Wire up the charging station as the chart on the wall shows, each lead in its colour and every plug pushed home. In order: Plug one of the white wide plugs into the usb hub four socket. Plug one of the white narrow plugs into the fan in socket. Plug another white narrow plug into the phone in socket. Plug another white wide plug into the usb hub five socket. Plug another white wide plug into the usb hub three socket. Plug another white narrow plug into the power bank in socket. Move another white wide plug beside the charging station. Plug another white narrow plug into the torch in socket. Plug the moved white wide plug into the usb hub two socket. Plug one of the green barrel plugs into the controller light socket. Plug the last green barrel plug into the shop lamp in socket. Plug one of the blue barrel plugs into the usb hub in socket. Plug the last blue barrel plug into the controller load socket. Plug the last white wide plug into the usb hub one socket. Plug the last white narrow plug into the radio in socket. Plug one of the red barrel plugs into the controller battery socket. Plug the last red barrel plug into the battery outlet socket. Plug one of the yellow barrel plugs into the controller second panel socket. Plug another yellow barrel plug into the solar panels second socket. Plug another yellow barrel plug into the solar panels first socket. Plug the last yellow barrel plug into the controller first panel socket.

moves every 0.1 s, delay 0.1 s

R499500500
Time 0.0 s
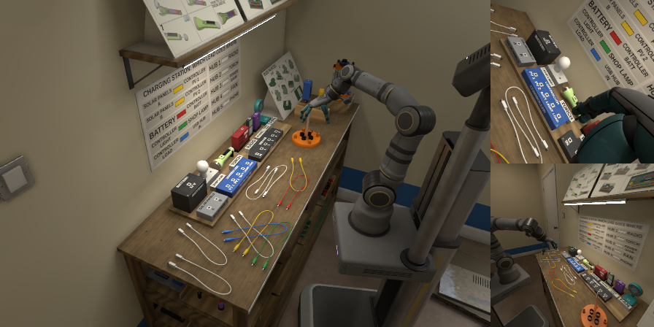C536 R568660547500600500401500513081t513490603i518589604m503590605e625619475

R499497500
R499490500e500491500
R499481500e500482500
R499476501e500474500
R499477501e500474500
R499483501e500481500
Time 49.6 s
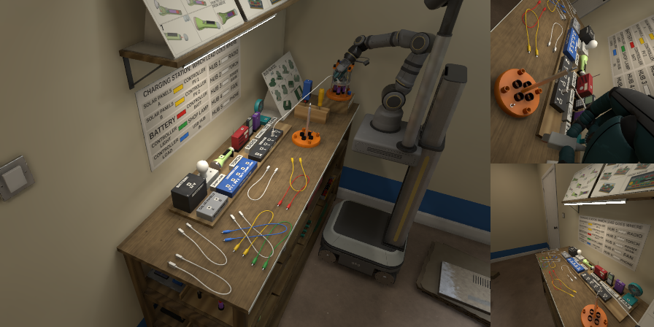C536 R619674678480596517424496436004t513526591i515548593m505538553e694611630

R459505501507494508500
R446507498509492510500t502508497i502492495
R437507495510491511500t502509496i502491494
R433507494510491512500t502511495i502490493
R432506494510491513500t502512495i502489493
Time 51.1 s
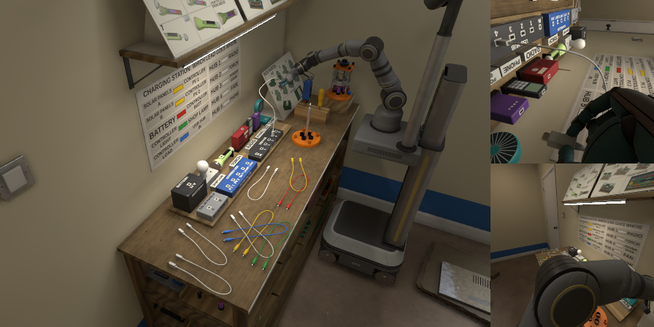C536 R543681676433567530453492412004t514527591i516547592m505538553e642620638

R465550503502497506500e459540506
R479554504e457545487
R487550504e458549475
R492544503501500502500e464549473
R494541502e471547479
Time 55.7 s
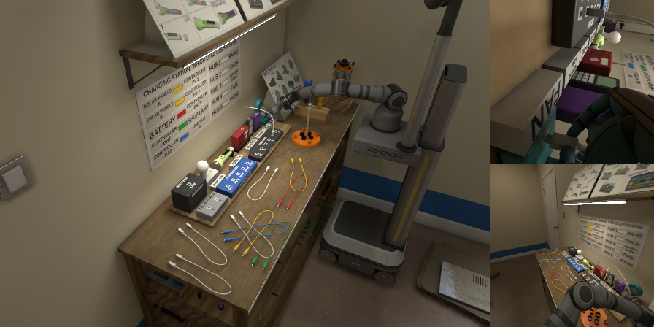C536 R528726678427561531454490411004t512527591i515548592m505538553e612665630

R500501501
Rt503514493i502487491
R500502501t505521488i504481485m500499501
R500503501t506524484i505478481
R501504502t506525484
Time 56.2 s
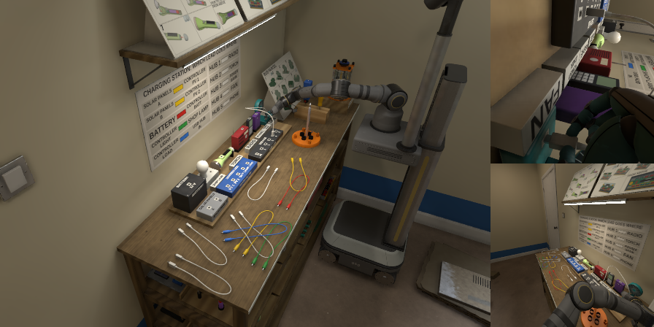C536 R528726678427561531454490411003t513527591i516547592m505538553e612665630

R501505502
R501506502t506525484m500500499
R500507502
R500507502
hold
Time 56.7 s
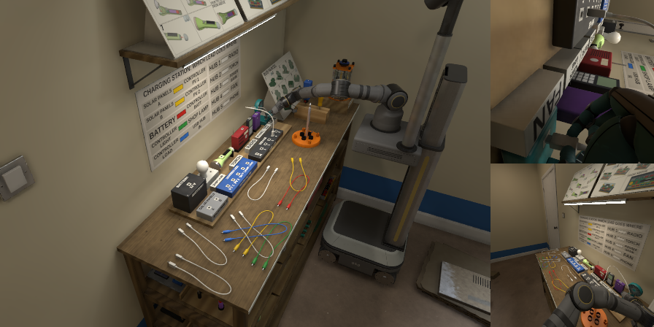C536 R528727678427561531455490411003t512527591i515548592m505537553e612665630

hold
R501504502500506499500
R500503502500511499500e500498486
R500503502500507500500
R500504502500499500500
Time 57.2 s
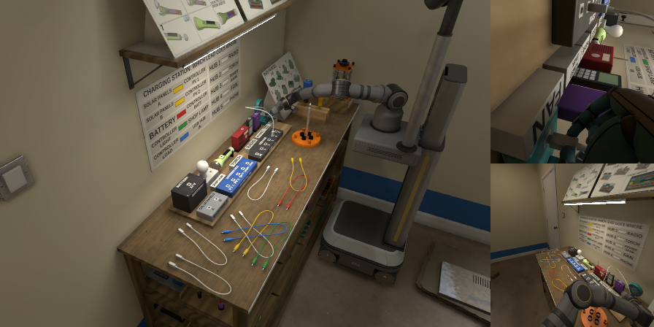C536 R528727678429561535449490415003t512527591i515548592m505537552e612664628

R501504503500488500500
R501505503500484499500
R501505502500491499500
R501506502500502499500
R501505502500507500500
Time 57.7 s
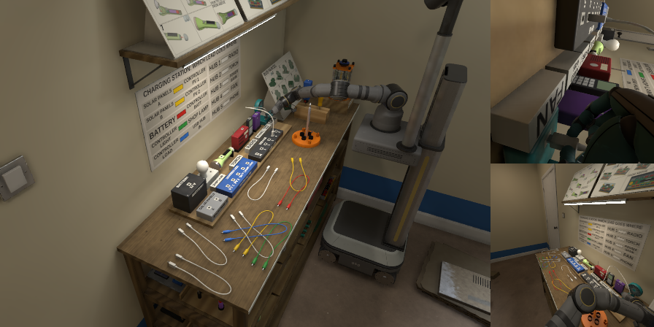C536 R528727678426561527459490409003t512527591i515548592m505537552e612667632

hold
hold
hold
R500506502
R501507503
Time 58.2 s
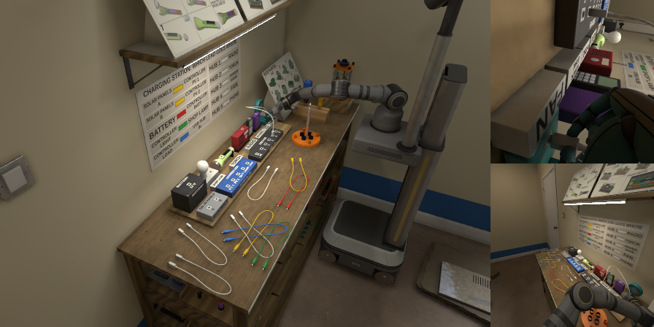C536 R528727678427561531454490412003t512527591i515548592m505537552e612665630

R501508503
R501509503e499508500
hold
hold
hold
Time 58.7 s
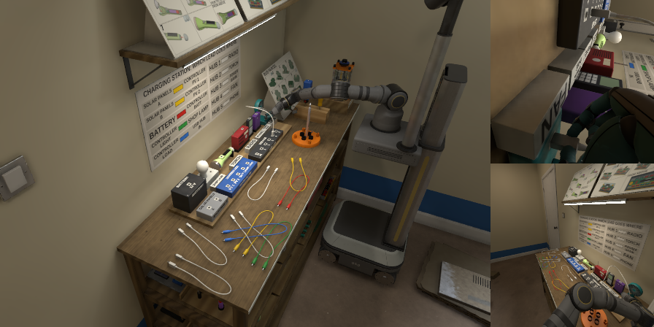C536 R528728678427561531454490412003t512527591i515548593m505537552e612667630

hold
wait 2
R501504502
R501502502
R501500502
R501498501
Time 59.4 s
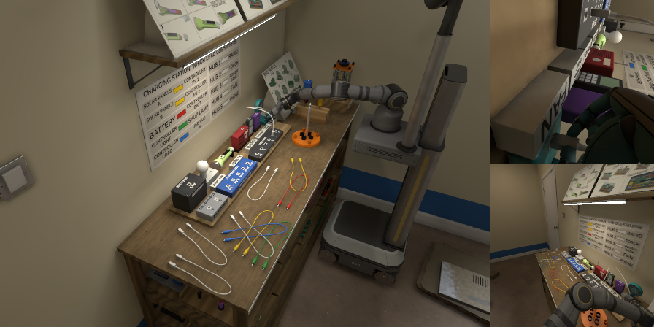C536 R528728678427561531454490412003t512527591i515548593m505537552e612667629

R501497501
hold
hold
hold
R501498501
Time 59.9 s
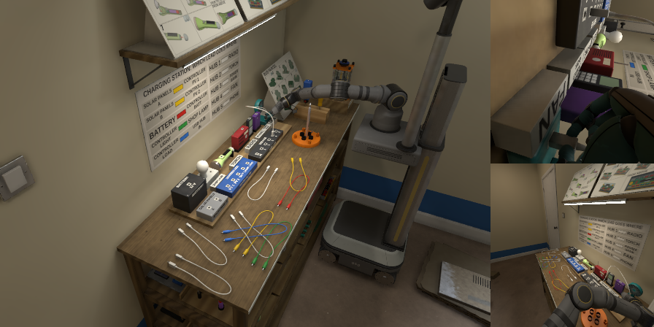C536 R528728678427561531454490412003t513527591i516548593m505537552e612666629

hold
hold
hold
hold
R500500500t504523485i505479482
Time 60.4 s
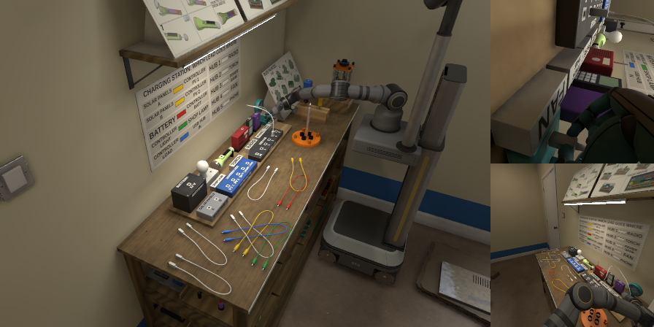C536 R528727679427561531454490412003t514527591i516547593m505537552e612666629

Rt504521487i504480485
Rt504523485i505479482
Rt504519488i504482486m500501500
Rt503515492i503485490m500501499
Rt503513493i502487491
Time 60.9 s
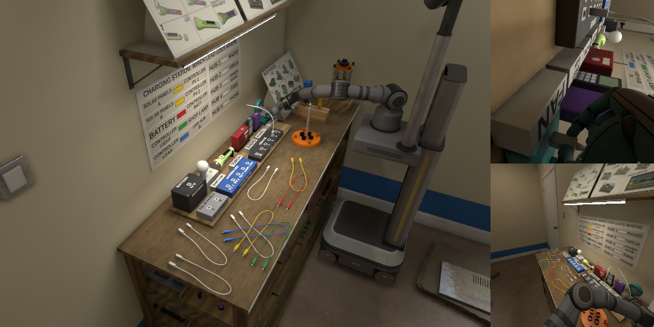C536 R528727679427561531454490412003t514527591i516547593m505538552e612666629

hold
Rt501507497i501493496
Rt499500500i499500500m500500501
Rt500499500i500501500
Rt500498500i499502500
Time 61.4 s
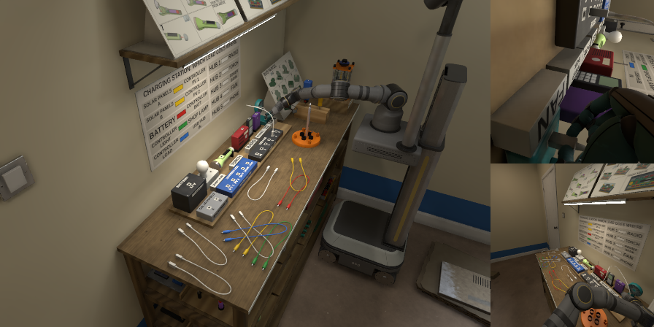C536 R528727678427561531454490412005t513526591i516548593m505538552e612666629

Rt501498500i500502500
Rt500497500i499503500
Rt500496499i499506499m500499503
Rt500498499m500500505
Rt501501499m500500505
Rt501502500i500501500m500500505
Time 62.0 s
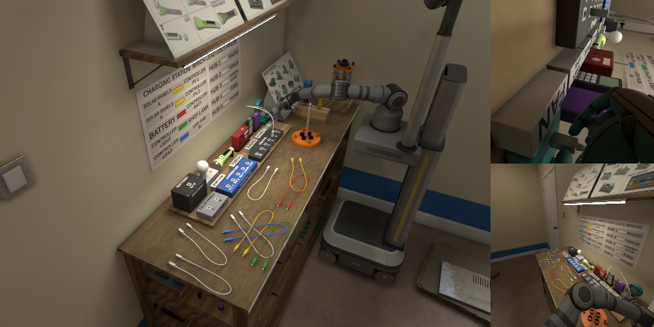C536 R528728678427561531454490412012t514522591i515554592m505538555e612666629

R500499501501500499500m500499504
R499498501503500498500m500499504
R498497501506500497500m500499503
R497497501507500496500
R497498501506500496500
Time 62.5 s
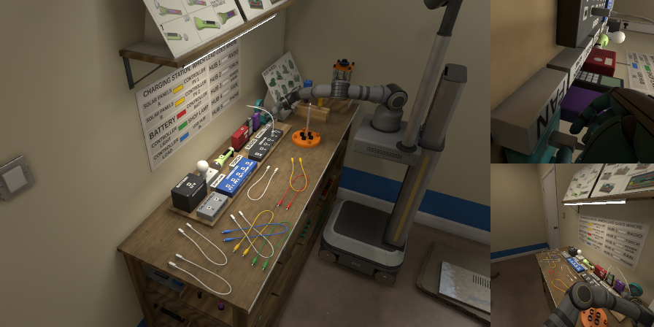C536 R528727679428562533454494411010t515524590i515555592m505537561e612666629

hold
hold
hold
hold
Rt500504500i501495500
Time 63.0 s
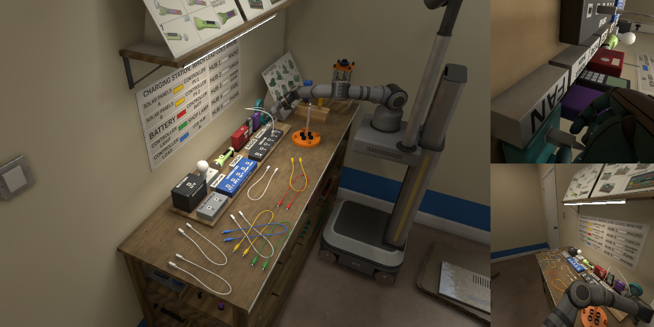C536 R527727679431562536454500411010t515524591i515555592m505536562e612666627

hold
Rt500504500i500495500
Rt500498500i500494500
Ri500495500
Ri500498499
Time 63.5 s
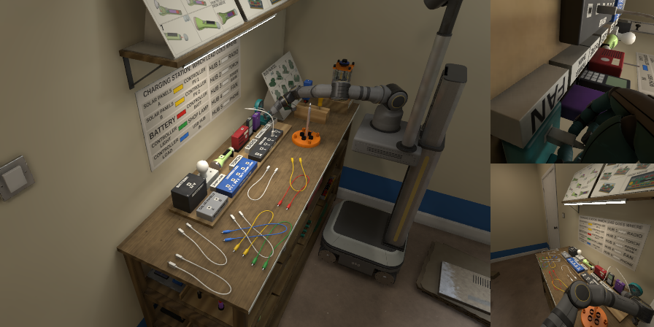C536 R527727679431562536454500411005t515526591i515550592m505537562e612666627

Rt501510496i502492495m500500499
Rt502519490i504485488m500500497
Rt503525485i505480483
Rt503524485i505479483m500500497
Rm500500497
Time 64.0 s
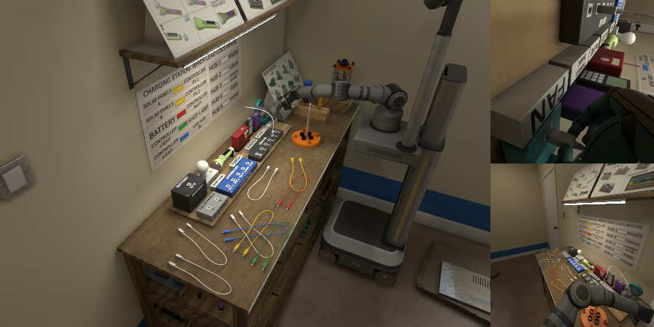C536 R527727679431562536454500411003t515526590i515547591m505537560e612666628

hold
Rm500500497
hold
hold
Rt503523484m500500498
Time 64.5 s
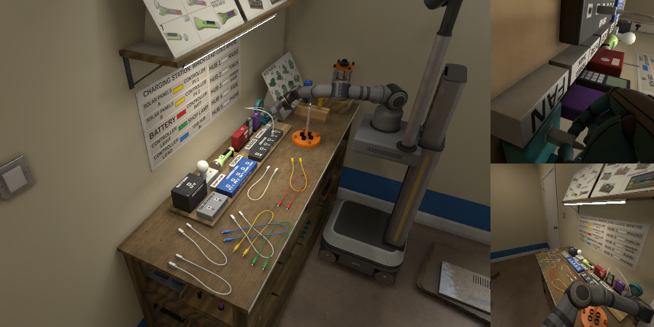C536 R527727679431562536454500411003t515527591i515548592m506537556e612666627

hold
hold
R500501500m500501498
R501502500
R501503500
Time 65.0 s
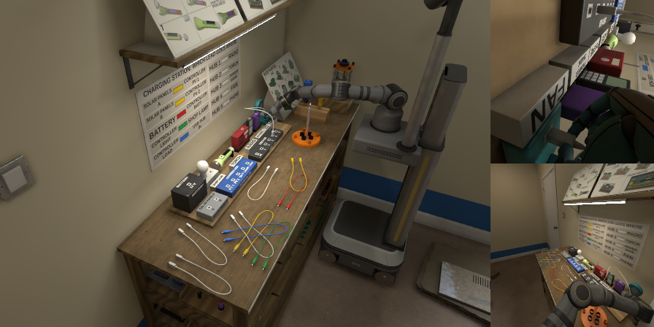C536 R527727679431562536454500411003t515527591i515548592m506537554e612666627

R501504501
hold
hold
hold
hold
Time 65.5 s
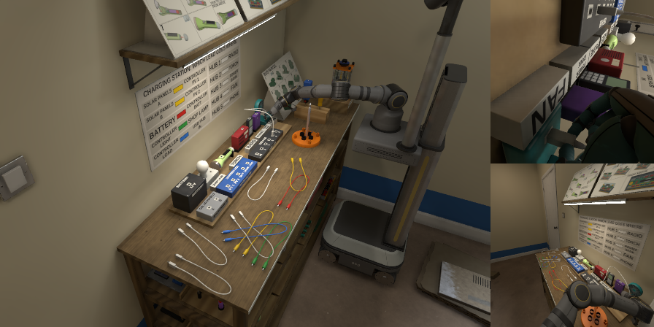C536 R527727679430562536454500411003t514528591i515548592m506538553e612666628

R501502501
R500501501
R500499501
R500498501
R500497500
R500497500
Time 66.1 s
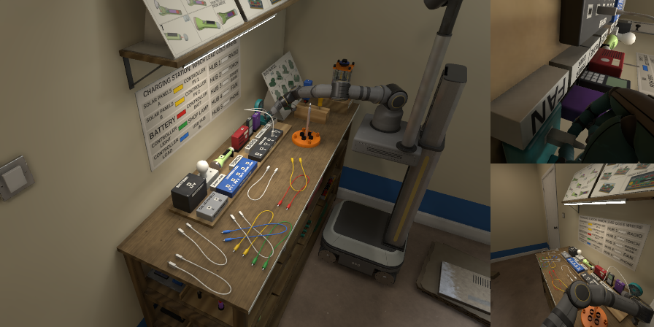C536 R527727679431563536454500411003t514528591i515548593m506538553e612666627

hold
hold
R500499500
R501501500
R501502500
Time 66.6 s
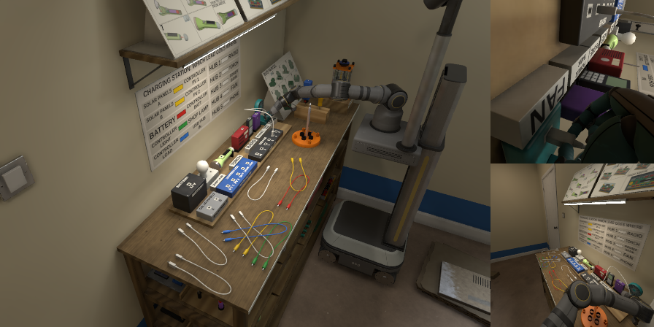C536 R527727679431562536454500411003t515528591i515548593m506538553e612665627

R501504500i506478481
hold
hold
hold
R501503501t502512494i503487492
R501501501t501500500i500499500
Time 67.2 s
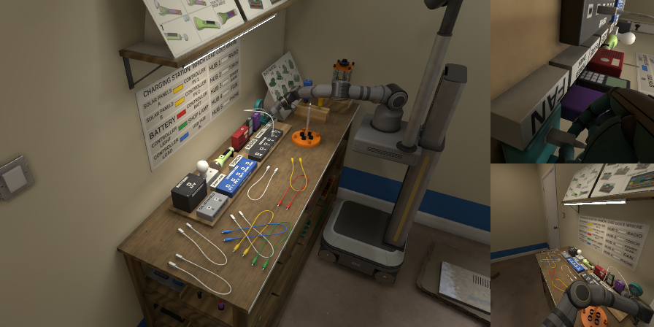C536 R527727679430562536454500411003t514528591i515548593m506538553e612666627

Rt500499500i500501500
R501500500t500498500i500502500
R504498499t500498500i500502500
R508493497t500497500i499503500
R513482494t500493500i499508499m500499504
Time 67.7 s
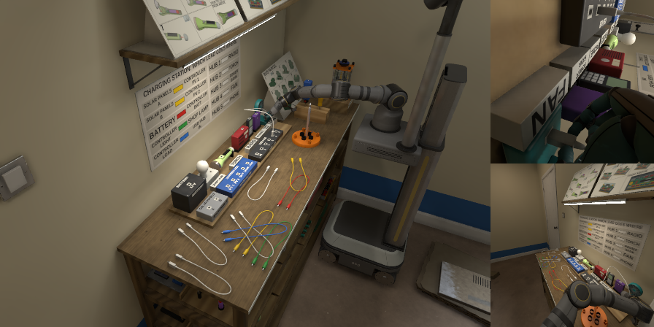C536 R527727679431562536454500411006t514526591i515550593m506538553e612665627

R516471493499500498500t500496500i499507499m500500505e505480483
R514457494498500496500t501499500i500504499m500500506e508474483
R510447496497500494500m500500505e508472491
R506440498496500492500t500501500m500500504e510470495
R506439497495501490500m500499503e510471498
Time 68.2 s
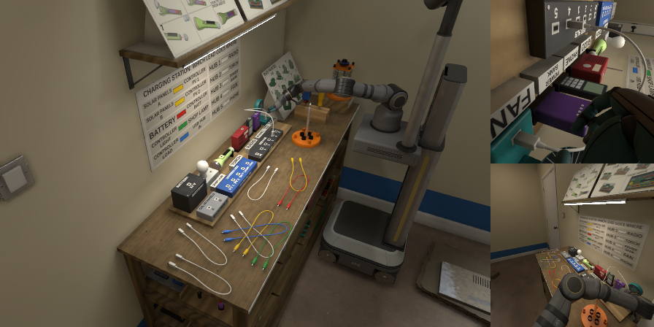C536 R533714676433565535454500411013t514521591i514557592m506537559e614657621

R512444495493504487500e511473495
R520453491491507485500
R528467487490509484500m500500501
R533479485490510484500
R535488483490510484500
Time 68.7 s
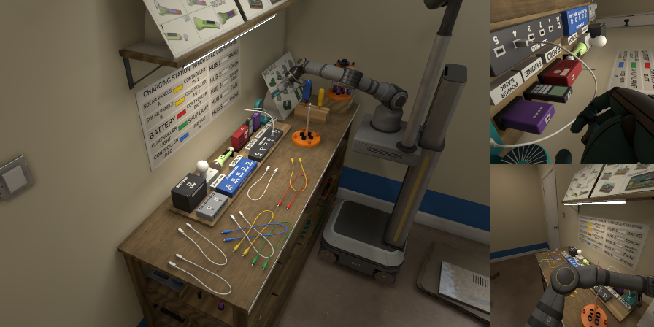C536 R539693673448579531448500414012t514522591i515557592m506536562e619645618

R535491483489511484500e513488482
R535493483488511484500e512490483
R536493483488511485500e512490484
R536493483488511485500e513489486
R536494483487511485500e513489487
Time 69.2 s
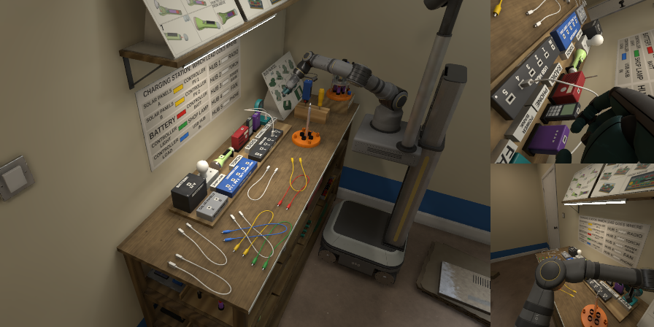C536 R554689665471593524435500424012t514522591i515557592m506536562e625639611

R536494482486511486500e513490489
R536494483486510487500e513490490
R534494483486510488500e513490491
R532494485487509488500e512491492
R527495487489508490500e510493494
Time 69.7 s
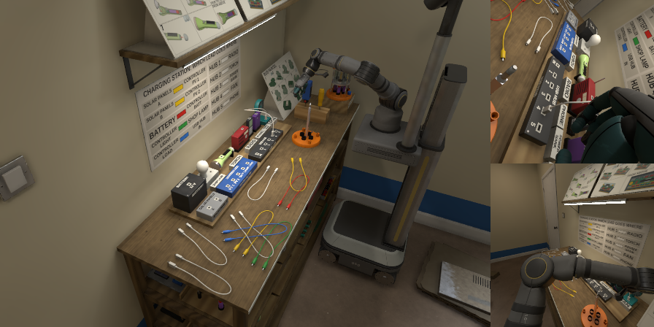C536 R570687657492599508424499435012t514522591i515557592m506536562e631634605

R522496490491507492500e508495495
R514498494494504495500
hold
hold
hold
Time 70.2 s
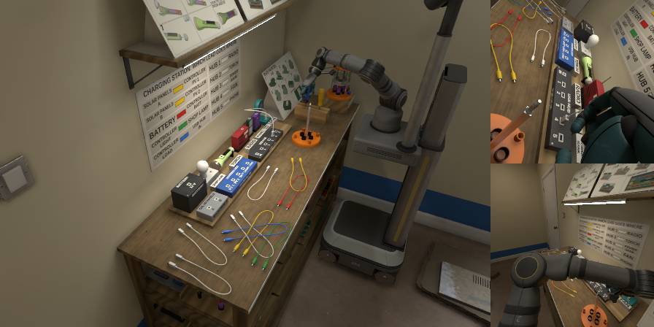C536 R579685652503600496419500442012t514522591i515557592m506536562e634632603

hold
B500502500
B500507500
B500514500
B500523500
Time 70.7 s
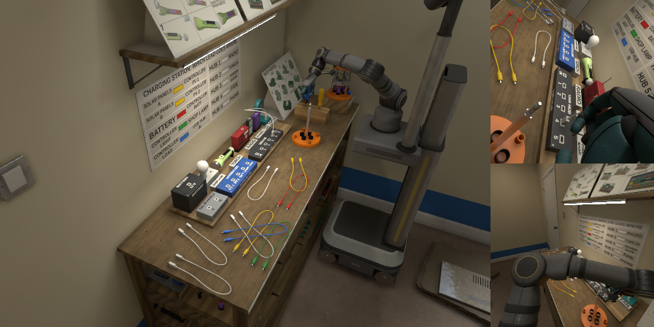C536 R578685651503600496419500442012t514522591i515557592m506536562e633632603

B500531499
B500539499
B500545499
B500552500
B500558499
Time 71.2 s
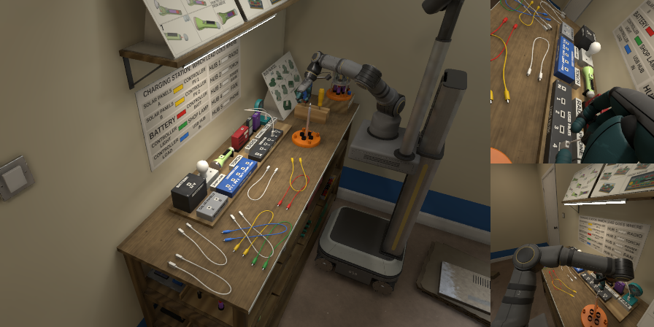C536 R570685634503600496419500442012t514522591i515557592m506536562e626632588

B499563499
B499567499
B500571499
B500573499
B500575499
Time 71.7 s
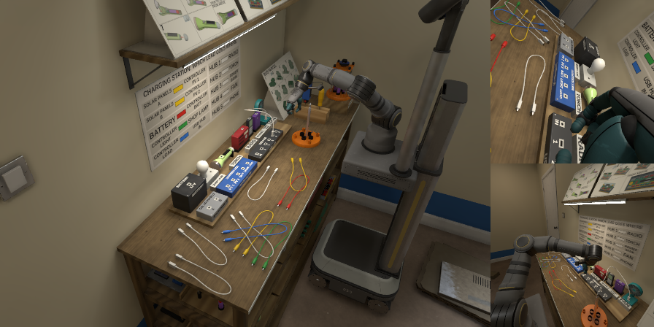C536 R554685605503600496419500442012t514522591i515557592m506536562e611632559

B500576499
B500576499
B500575499
B500573499
B500570499
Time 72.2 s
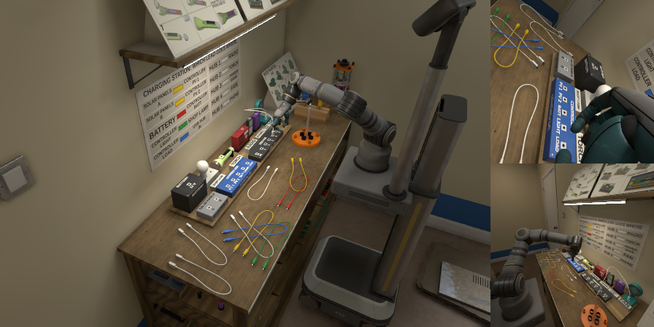C536 R536685571503600496418500442012t514522591i515557592m506536562e592632525

B499566499
B499562499
B500557499
B500551499
B500545500
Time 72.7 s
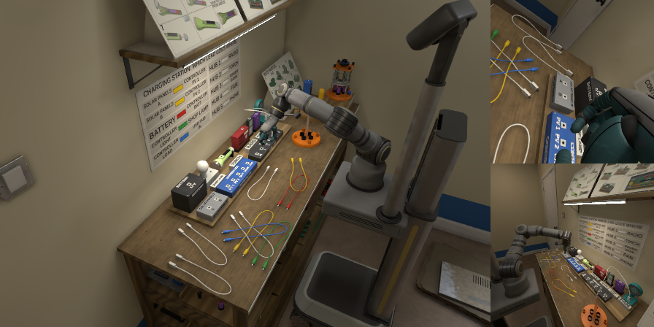C536 R521685543503600496418500443012t514522591i515557592m506536562e577632496

B500538500
B500530500
B500522499
R501499502 B500514500
hold
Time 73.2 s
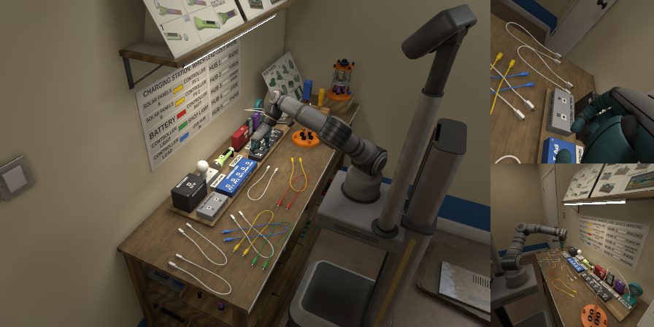C536 R513685529503600496418500443012t514522591i515557592m506536562e568632480

hold
hold
hold
hold
R504500504499503500500
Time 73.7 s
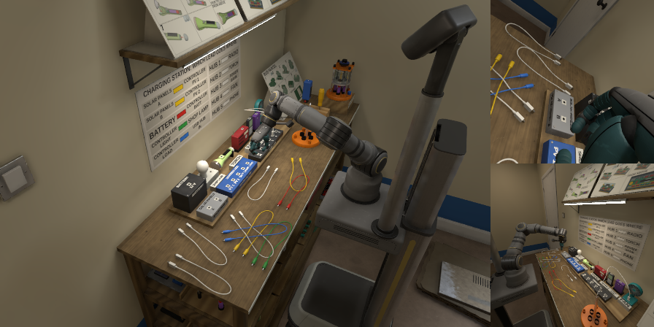C536 R513685528503600496418500443012t514522591i515557592m506536562e568632479

R508500507498508499500
R508501509497514499500
R506502508497518498500
R504502507496521498500
R504502507496522498500e502505490
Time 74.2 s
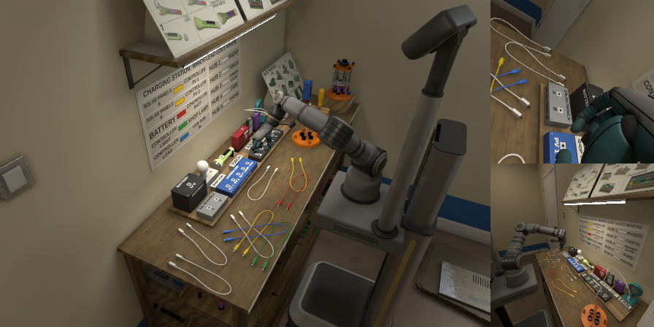C536 R516686530503600493410500456012t514522591i515557592m506536562e569632478

R504502507496523499500
R504503508496523499500
R503503507496523499500
R503503507496522499500
R503503507496522500500
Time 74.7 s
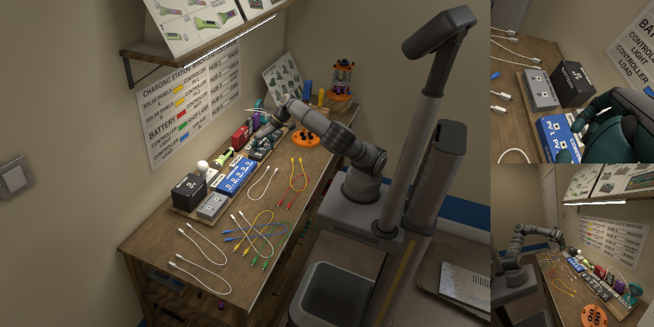C536 R517687533502599486401500488012t514522591i515557592m506536562e570633474

R504503508496522500500e502508488
R504503507495523500500e501509488
R504502507495523501500
R503503507496523501500
R504503507496522501500
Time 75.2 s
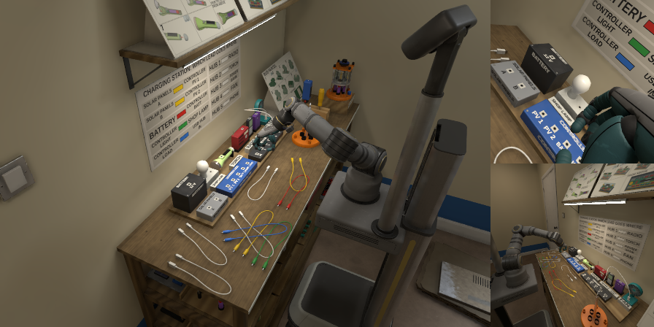C536 R518688535495598479402500521012t514522591i515557592m506536562e571636469

R503503507496522501500
R504503507496522502500
R504503507496523502500
R504503507496523502500
R503503506496522503500e503515485
